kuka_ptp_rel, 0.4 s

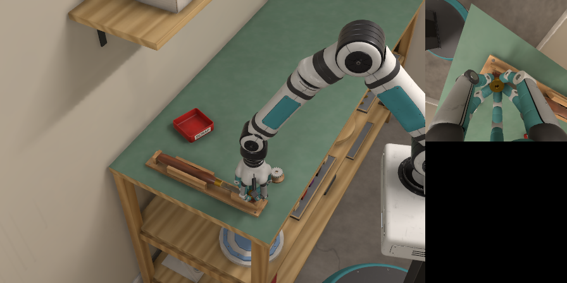R joints 3 33 117 -1 30 41, 524 -27 69, 1 -1 -100, 72 -69 1, 20, tips 0 -20 147, 21 -5 148, 11 14 147, -6 14 145, -15 -2 145. Torso joints 760. Base. Camera 374 995 1393, 17 -66 -73, -98 -20 -5

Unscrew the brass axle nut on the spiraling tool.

PTP_REL {A1 0.05, A2 -0.28, A3 0.26, A4 0.07, A5 -0.14, A6 -45.84}
GRIP(4.7)
SET_ring({ring_x -2.1, ring_y 0.6, ring_z 1.0})
SET_little({little_x 0.0, little_y -1.1, little_z 1.2})
